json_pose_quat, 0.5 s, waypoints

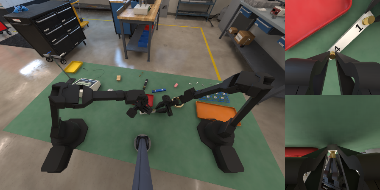R 224 -101 867, -12 82 -57, -99 -15 -1, 19. L 208 4 881, 0 1 -100, -66 -75 -1, 11. Head 0 55. Camera -88 0 1508, 57 0 -82, 0 -100 0
{"right": {"position": [0.224, -0.101, 0.867], "rotation": [0.306, -0.672, 0.575, 0.352], "gripper": 0.019}, "left": {"position": [0.208, 0.004, 0.881], "rotation": [0.005, -0.935, 0.354, 0.000], "gripper": 0.011}, "head": [0.000, 0.960]}

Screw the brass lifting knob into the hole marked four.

{"right": {"rotation": [0.305, -0.673, 0.575, 0.352], "gripper": 0.009}, "left": {"rotation": [0.006, -0.864, 0.503, 0.000], "gripper": 0.026}}
